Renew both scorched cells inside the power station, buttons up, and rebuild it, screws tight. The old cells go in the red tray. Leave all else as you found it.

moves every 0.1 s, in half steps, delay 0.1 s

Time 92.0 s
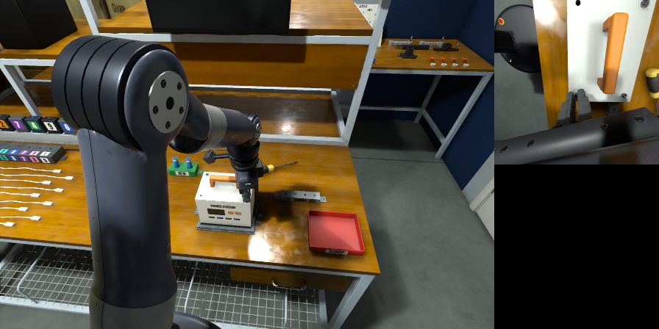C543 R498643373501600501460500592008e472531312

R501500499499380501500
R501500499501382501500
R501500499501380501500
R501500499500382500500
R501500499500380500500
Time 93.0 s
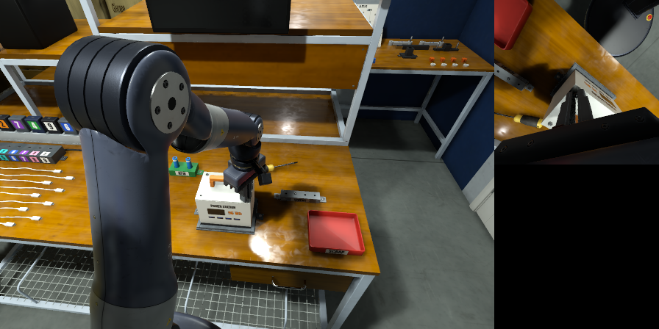C543 R498643373499600501444500417008e473531312

R501500499500380500500
R501500499500378500500
R501500499501380501500
R501500499501382501500
R501500499500388500500
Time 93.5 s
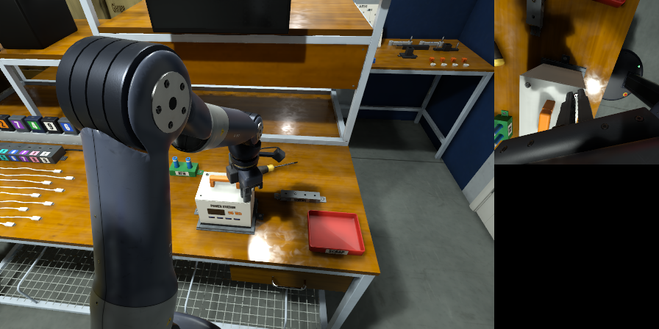C543 R498643373499600499560500420008e473531313

R501500499500430500500
hold
hold
hold
R501500499500550500510
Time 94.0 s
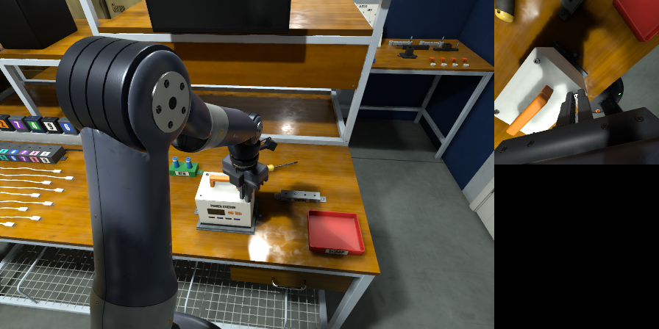C543 R498643373500600499581500442008e473531313

R501500499501600499508
R501500499500618497500
R500500500499620499500
R500500500500622500500
R500498500500622500500
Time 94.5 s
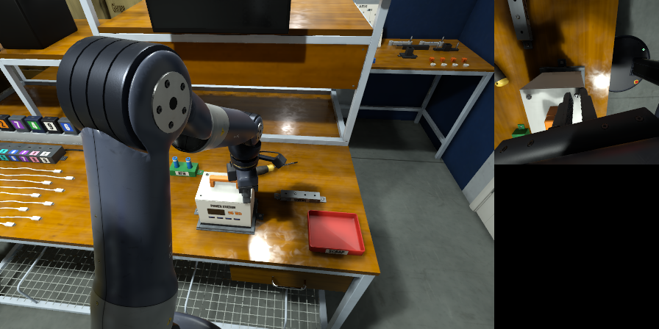C543 R498643374499600499503499400016e473531313

R500498497500618500500
R501500499499620499500
R501500499499620499500
R500498500499620499500
R499498499501620499500
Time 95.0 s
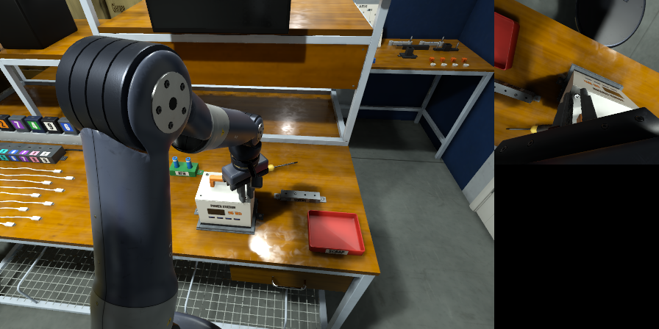C543 R498643373499600500406499465016e473531312

R500500500501618499500
R501500499500618500500
R501500499500622500500
R501498499499618499500
R499498499499618499500
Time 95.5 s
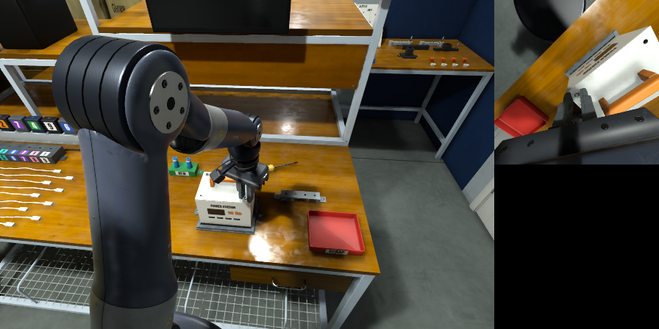C543 R498643373501600501427500568016e472531312

R499500499500620500500
R501500499500620500500
R501498499500620500500
R501498499501620499500
R500500497500620497500
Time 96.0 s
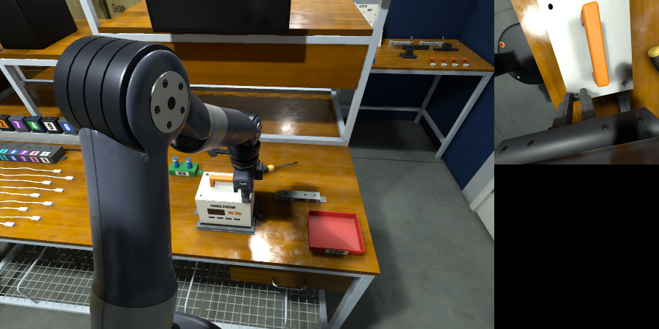C543 R498643373501600500519500598016e472531312

R499500499499620499500
R500500500500620500500
R501498499500620500500
R500498497500618500500
R499500499500612497500
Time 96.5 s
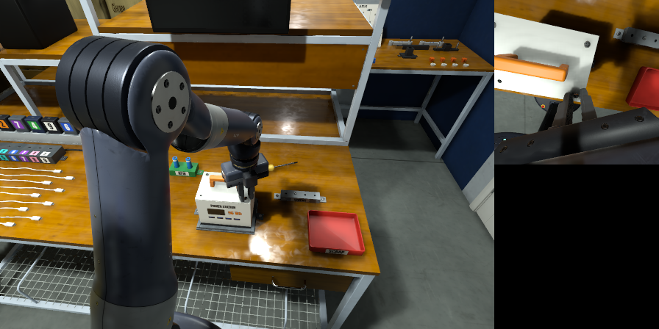C543 R498643373500600499599500515016e473531313

R499500499499570499500
R501500499500526500500
hold
hold
R499498499500498500484
hold
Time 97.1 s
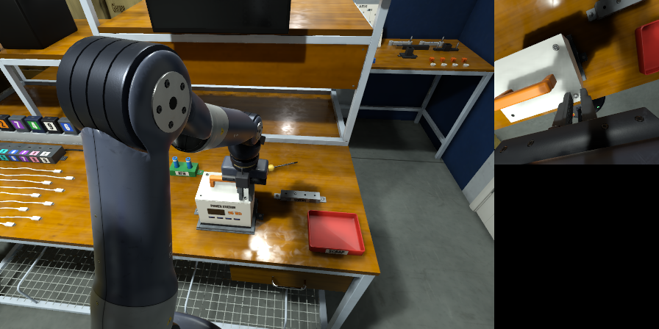C543 R498643373500600499599500483016e473531313

R501498499500500500500
R501500499
hold
hold
R501500499500492500500
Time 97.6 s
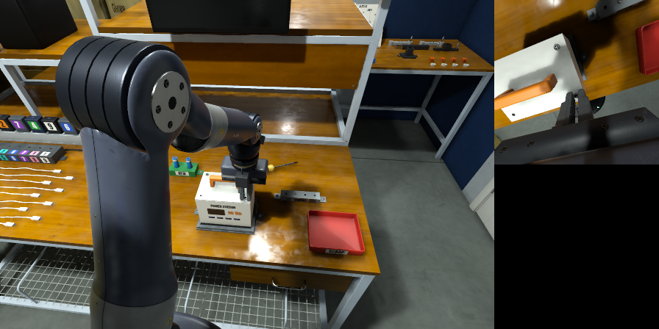C543 R498643373500600499599500483008e473531313

R501500499500450500500
R501500499500406500500
R501500499501384501500
R501500499501380501500
R501500499500382500500
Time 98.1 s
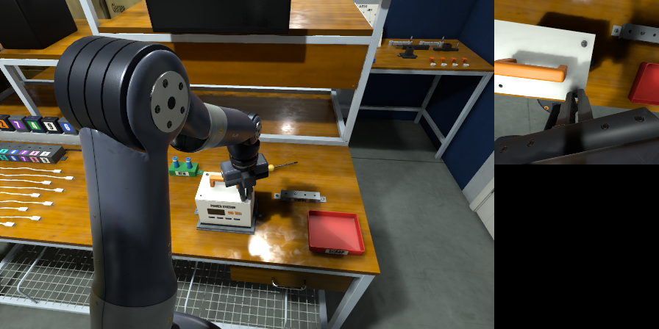C543 R498643373501600499587500550008e472531312

R501500499500378500500
R501500499500380500500
R501500499501380501500
R501500499500378503500
R501500499500380500500
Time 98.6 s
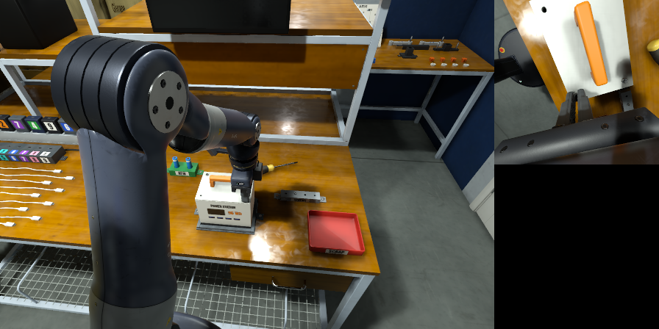C543 R498643373501600501492499600008e472531312

R501500499500382500500
R501500499500382500500
R501500499500382500500
R501500499500380500500
R501500499500380500500
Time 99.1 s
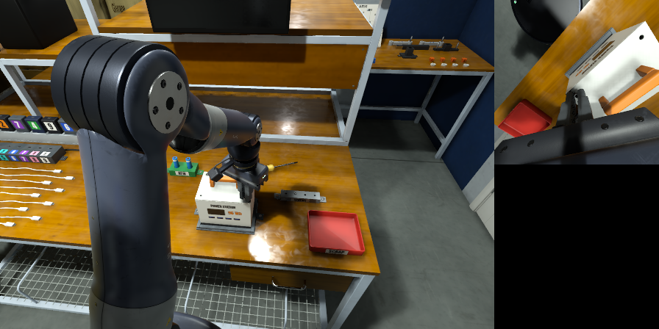C543 R498643373500600501407500537008e472531312

R501500499500378500500
R501500499500380503500
R501500499500380503500
R501500499500380500500
R501500499501380499500
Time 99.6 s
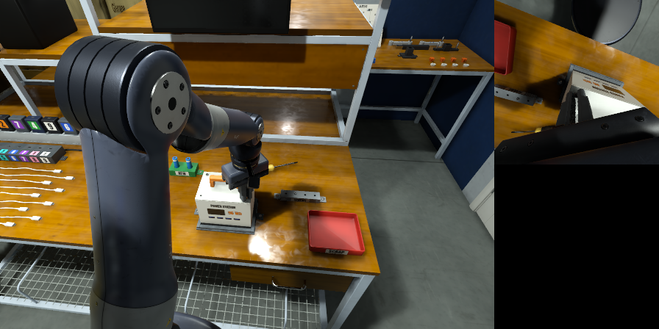C543 R498643373498600500419499441007e473531312

R501500499501382501500
R501500499501378501500
R501500499500380500500
R501500499500380500500
R501500499501382501500
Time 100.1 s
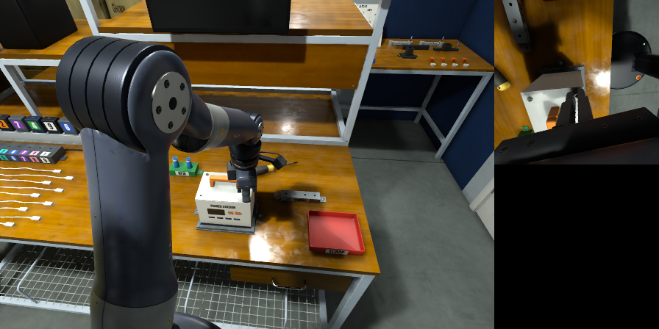C543 R498643373499600499530499405007e473531313

R501500499501388501500
R501500499501430501500
hold
hold
hold
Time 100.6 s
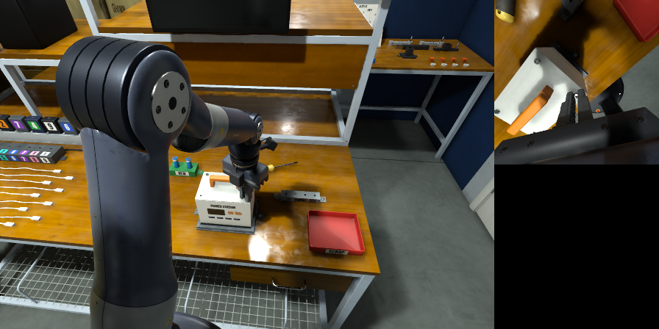C543 R498643373499600499581500442007e473531313

R501500499499550499510
R501500499500600497508
R500500500500618497500
R499498499500618500500
R499500499500620500500
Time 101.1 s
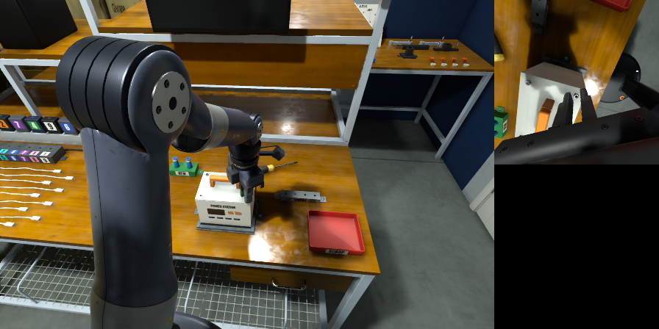C543 R498643373500600499536499407015e473531313

R501500499500620500500
R501500499499622499500
R501498499499620499500
R500498500499620499500
R500500500501620499500
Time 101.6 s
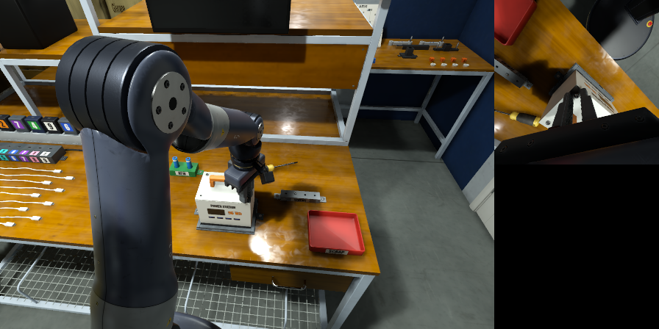C543 R498643373499600500431499427015e473531312

R500500500501620499500
R500498497500622500500
R501498499500620500500
R501500499499622499500
R500500500499620499500
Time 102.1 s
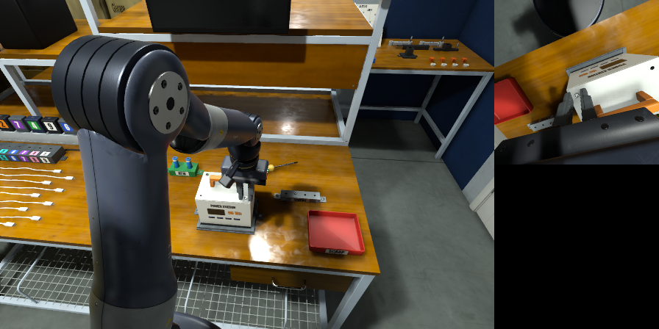C543 R498643373500600501405500530015e472531312

R500500500500618500500
R500498497500620500500
R500498497500618500500
R501500499501620499500
R501500499500622497500
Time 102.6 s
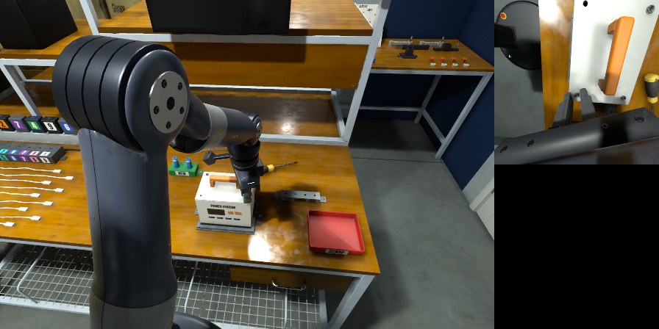C543 R498643373501600500496500600015e472531312

R500500497499622499500
R499498499500620500500
R500498500500620500500
R501498499500620500500
R500500497499620499500
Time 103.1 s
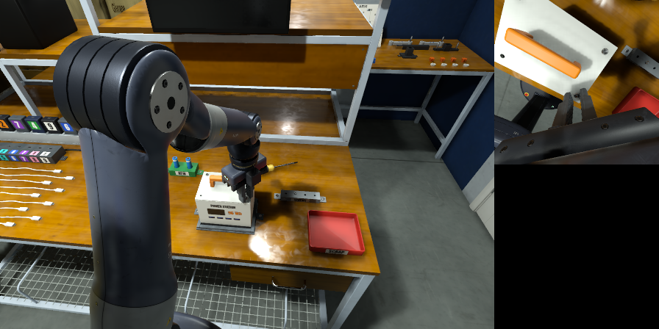C543 R498643373501600499583500556015e472531313

R500500497500612497500
R500500500501572499500
R500500500500526500500
hold
hold
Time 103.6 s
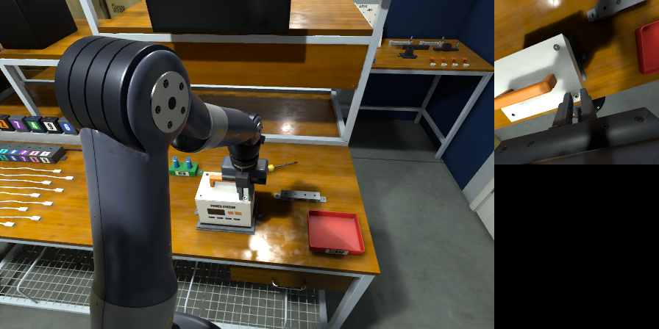C543 R498643373500600499599500483015e473531313

R500498497500500500484
hold
hold
hold
R501500499500492500500
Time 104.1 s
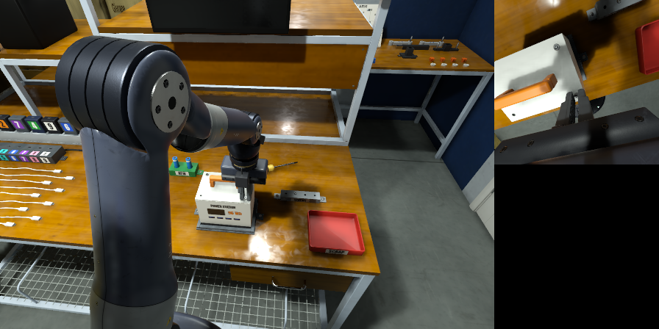C543 R498643373500600499599500483008e472531313

R501500499500450500500
R501500499501404501500
R501500499501382501500
R501500499500384500500
R501500499500380500500
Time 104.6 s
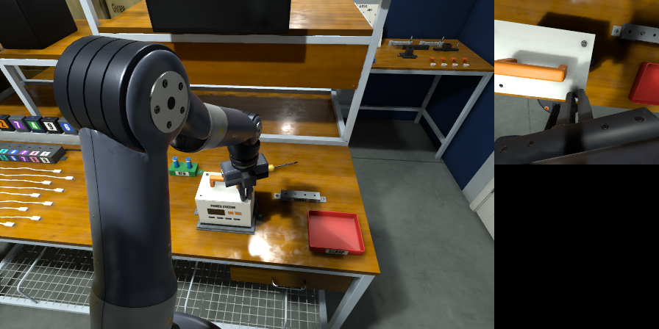C543 R498643373501600499586500550008e472531312

R501500499501380501500
R501500499500380503500
R501500499500380500500
R501500499500380500500
R501500499500380500500
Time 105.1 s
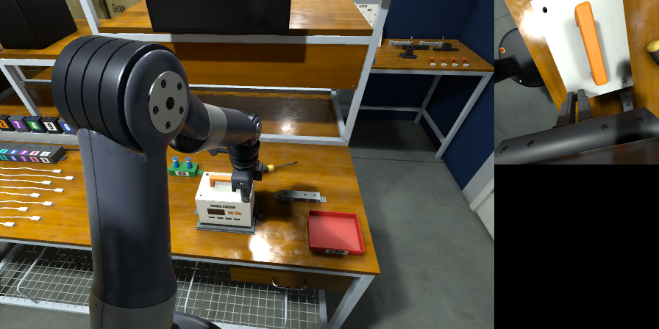C543 R498643373501600501493499600008e472531312

R501500499500378500500
R501500499500382500500
R501500499499380501500
R501500499499380501500
R501500499501380501500
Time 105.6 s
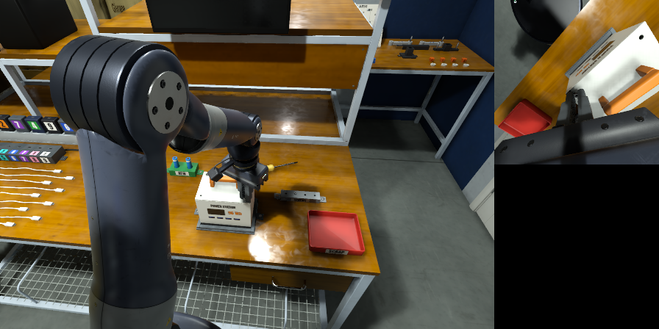C543 R498643373500600501407500536008e472531312

R501500499501382501500
R501500499500378500500
R501500499500380500500
R501500499500380500500
R501500499501380501500
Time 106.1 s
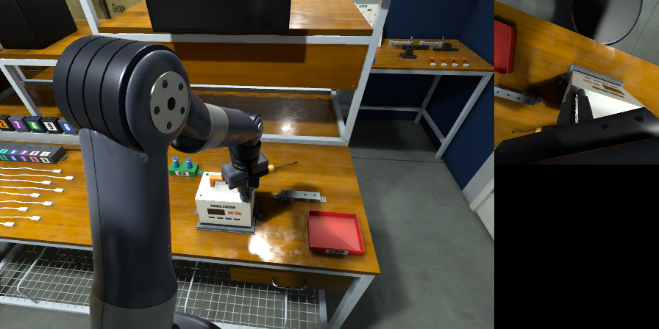C543 R498643373499600500427499432008e473531312

R501500499501380501500
R501500499500378500500
R501500499500380500500
R501500499501378501500
R501500499501378501500
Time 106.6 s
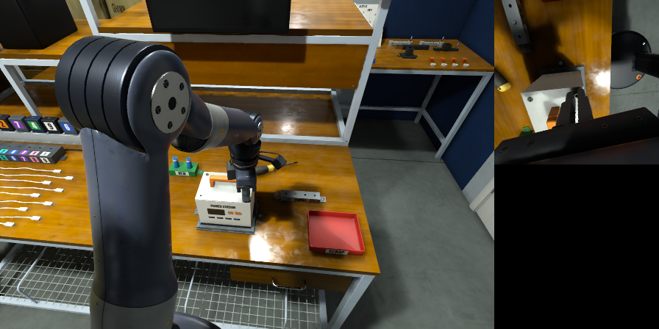C543 R498643373499600499518499402008e473531313

R501500499501390501500
R501500499500430500500
R501500499500474500500
hold
hold
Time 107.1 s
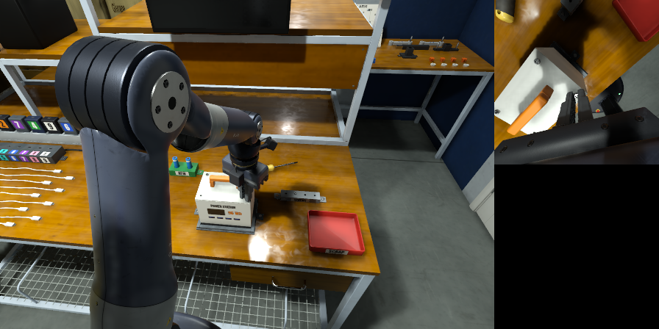C543 R498643373500600499581500442008e473531313

R501500499500550500510
R501500499501600499507
R501500499500618497500
R499498499499618499500
R499500499500620500500
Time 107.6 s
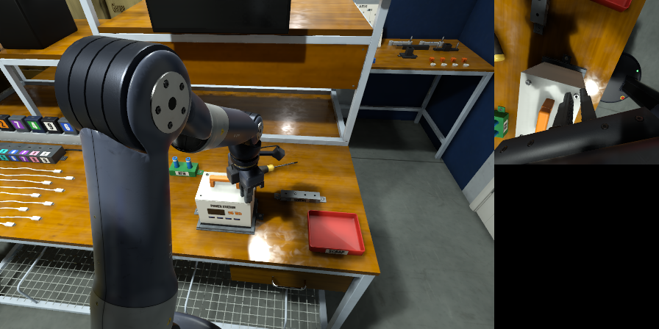C543 R498643373500600499526499403015e473531312

R500500500500622500500
R501500499500622500500
R501498499499620499500
R500498500499622499500
R500500500501618499500
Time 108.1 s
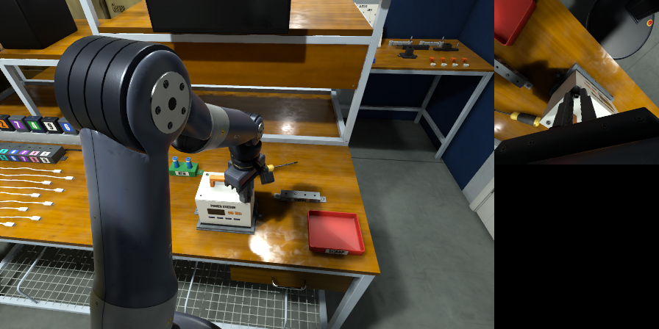C543 R498643373499600500423499436015e473531312

R501500499501618499500
R501498499500620500500
R500498500500620500500
R500500500499620499500
R500500497499622499500
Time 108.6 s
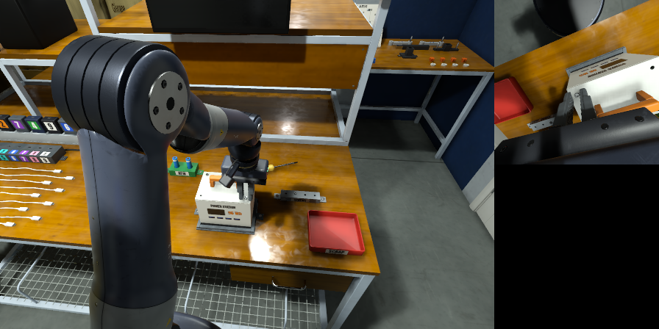C543 R498643374500600501408500540015e472531312

R500500497500622500500
R500498497500620500500
R501498499500620500500
R500500500501622499500
R500500500500620497500
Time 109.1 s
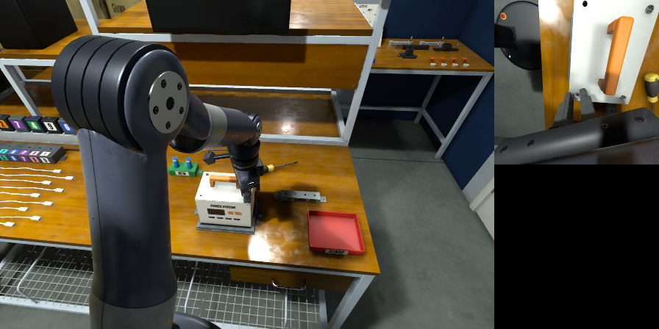C543 R498643373501600500486500599015e472531312

R500498497499620499500
R501500499500618500500
R501500499500620500500
R499500499500620500500
R499498499500620497500
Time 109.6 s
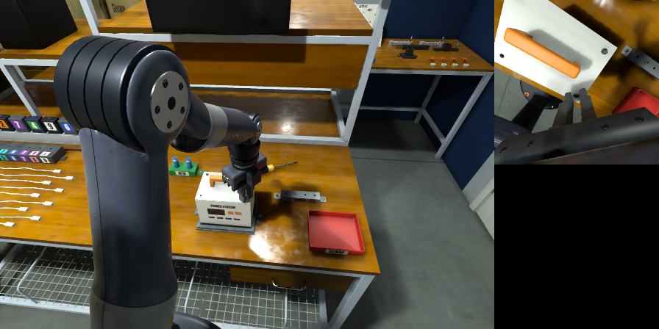C543 R498643373500600499589500546015e472531313

R500498497500612497500
R501498499500568500500
R501500499500524500500
R500500500500504500500
R499500499
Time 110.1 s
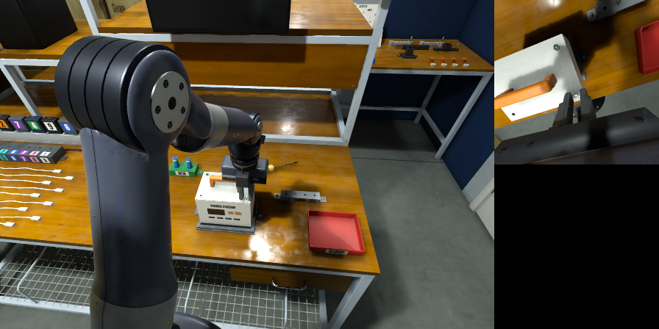C543 R498643373500600499599500483015e472531313

R500500497500500500485
hold
R501498499
hold
R501498499500490500500
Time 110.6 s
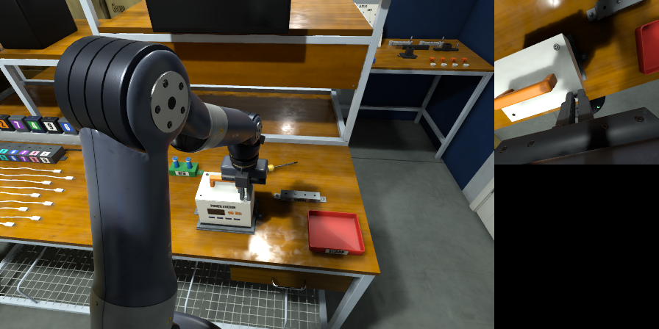C543 R498643373500600499599500483008e472531313

R501498499500450500500
R501498499500406500500
R501498499501384501500
R501498499501380501500
R501498499501382501500
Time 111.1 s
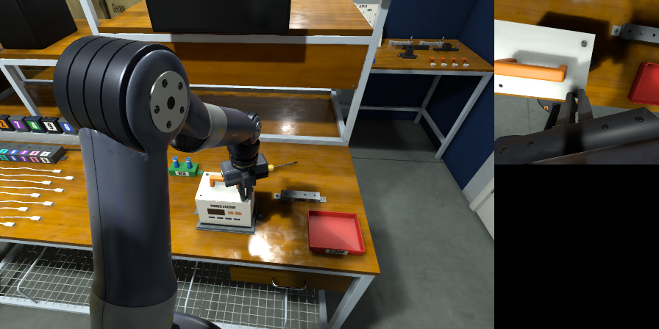C543 R498643373501600499591500541008e472531312

R501498499500382500500
R501498499500382500500
R501498499500378500500
R501498499500380500500
R501498499500380500500
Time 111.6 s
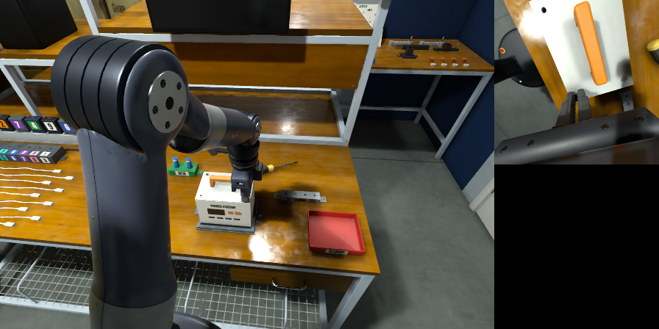C543 R498643373501600501493500600008e472531312

R501498499499378501500
R501498499500378503500
R501498499501380501500
R501498499500380500500
R501498499500382500500
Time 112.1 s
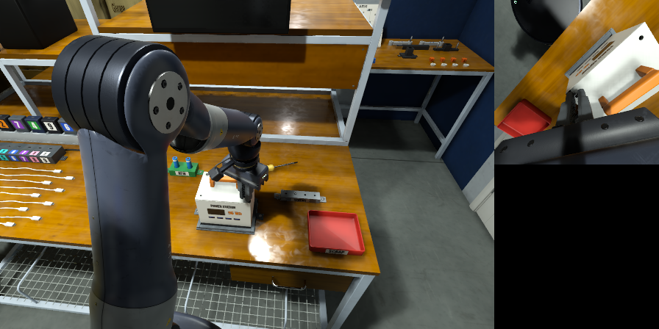C543 R498643373500600501407499536008e472531312

R501498499500380500500
R501498499501382501500
R501498499501378501500
R501498499500380500500
R501498499500380500500
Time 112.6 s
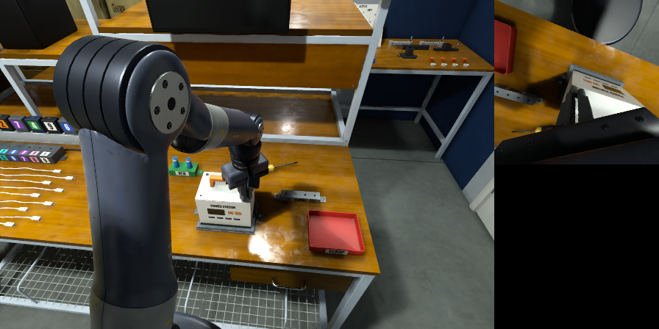C543 R498643373499600501419499441008e473531312

R501498499501378501500
R501498499501380501500
R501498499500382500500
R501498499500380500500
R501498499501380501500
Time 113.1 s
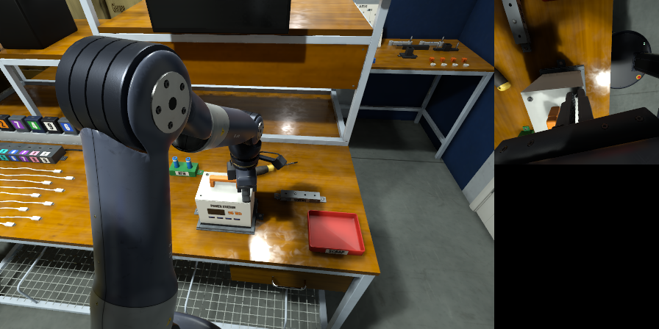C543 R498643373499600499518499402008e473531313

R501498499501390501500
R501498499501430501500
R501498499500474500500
hold
hold
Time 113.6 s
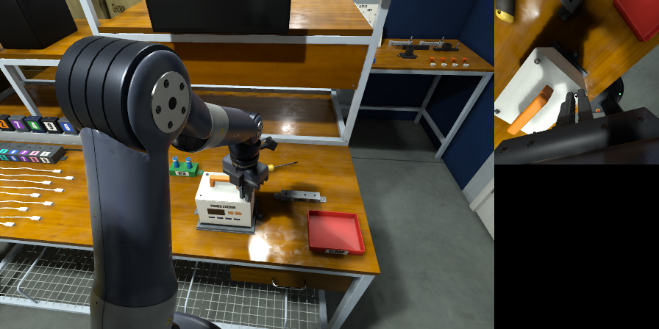C543 R498643373499600499581500442008e473531313

R501498499501550499510
R501498499501600499507
R501498499500618500500
R499500499499622499500
R499500499499620499500
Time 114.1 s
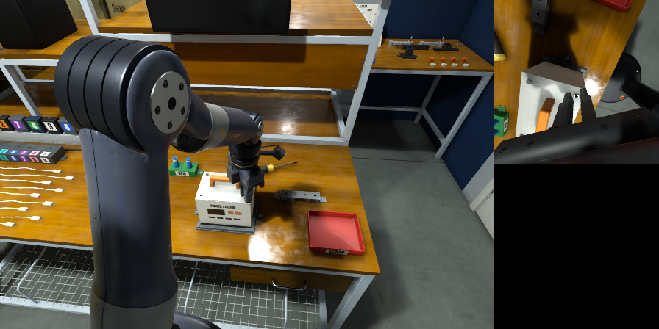C543 R498642373499600500526500403015e473531312

R499500499499622499500
R501500499500622500500
R501500499500620500500
R501500499500620500500
R500498500499620499500
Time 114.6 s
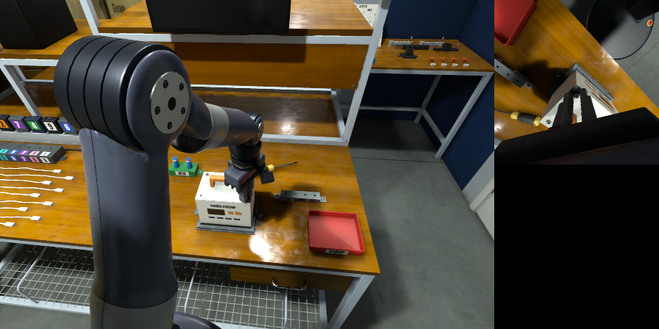C543 R498643373499600501423500436015e473531312

R500498500499618499500
R500500500499620499500
R500500497501618499500
R501498499501618499500
R501498499500622500500
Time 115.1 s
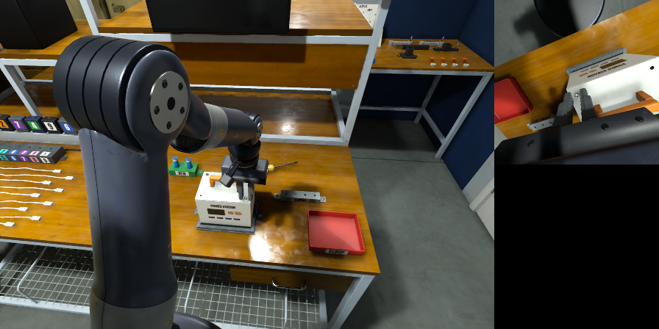C543 R498643374500600501404500529015e472531312

R501500499500620500500
R500500497499622499500
R499498499499618499500
R500498500500618500500
R501500499501620499500
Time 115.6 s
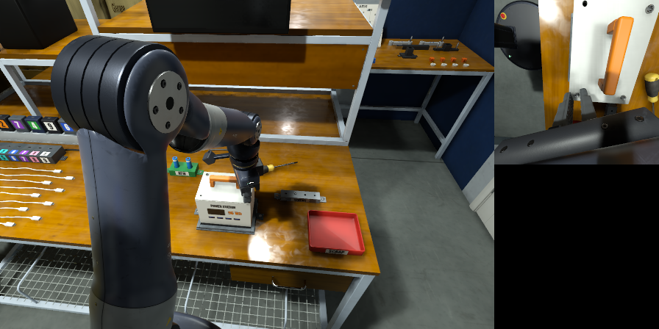C543 R498642374501600500496500600015e472531312

R501500499501620499500
R499500499500618500500
R500498497500620500500
R500498497499620499500
R500498497499620499500
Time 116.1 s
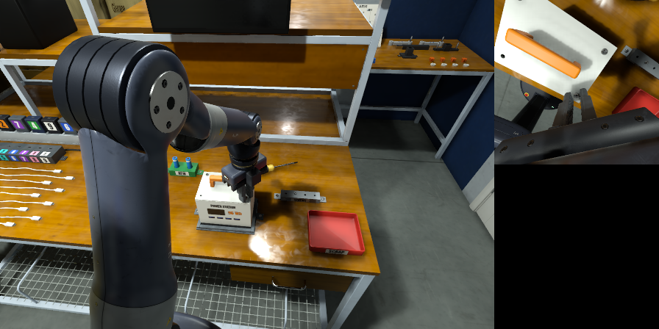C543 R498643373501600500583500556015e472531312

R500500500500612500500
R500500500500570500500
hold
hold
R500500497500500500500
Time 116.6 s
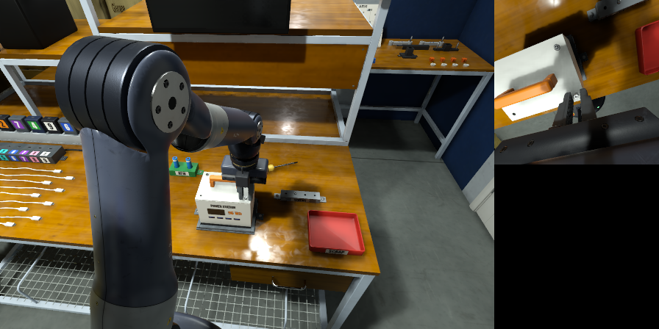C543 R498643373500600499599500483015e472531313

hold
R501498499500500500485
hold
hold
hold
R501500499501492499500
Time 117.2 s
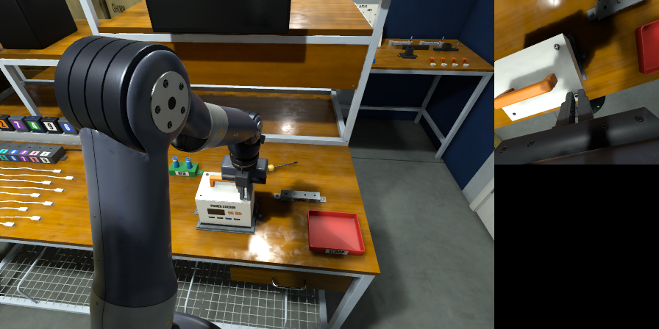C543 R498643373500600499599500483008e472531313

R501500499501450499500
R501500499500406500500
R501500499499384501500
R501500499500380500500
R501500499501378501500
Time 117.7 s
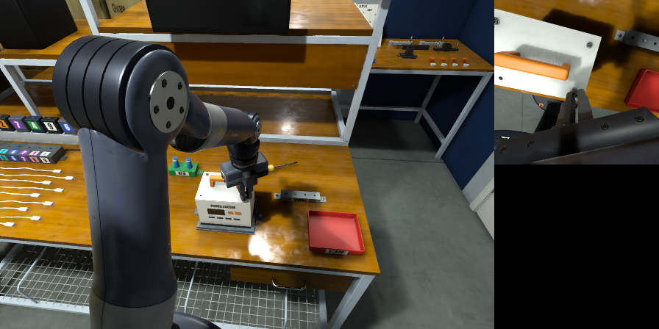C543 R498642373501600499587500549008e472531312

R501500499501378501500
R501500499499380501500
R501500499500382500500
R501500499500380500500
R501500499500380500500
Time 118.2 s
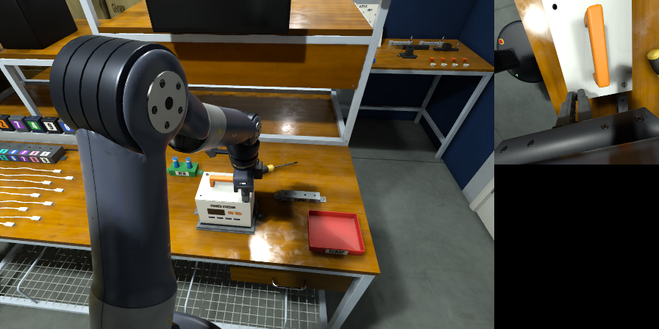C543 R498642373501600501493499600008e472531312

R501500499499378501500
R501500499500380503500
R501500499501380501500
R501500499500380500500
R501500499500378500500
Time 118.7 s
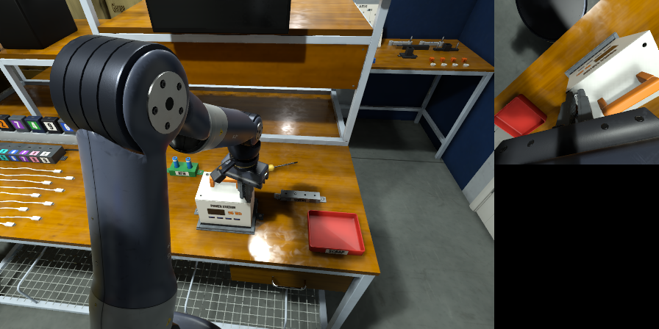C543 R498642373500600501407499537008e472531312

R500500500500380500500
R500500500501380501500
R500500500501380501500
R500500497500380500500
R500500497500378500500
